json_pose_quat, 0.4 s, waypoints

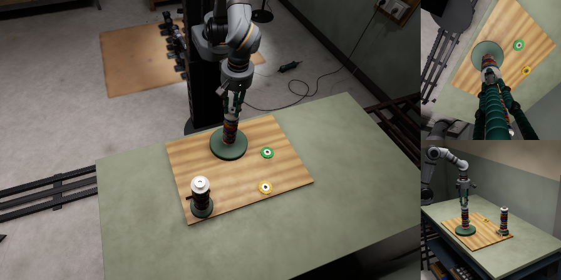R 493 -103 253, 0 0 -100, 22 98 0, 32. Base. Camera 1012 -372 914, -53 19 -83, 33 94 0
{"arm": {"position": [0.493, -0.103, 0.253], "rotation": [0.002, 0.109, 0.994, 0.000], "gripper": 0.032}, "base": [0.000, 0.000, 0.000]}

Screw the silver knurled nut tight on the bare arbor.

{"arm": {"position": [0.494, -0.103, 0.254], "rotation": [0.002, 0.032, 0.999, 0.000], "gripper": 0.047}}
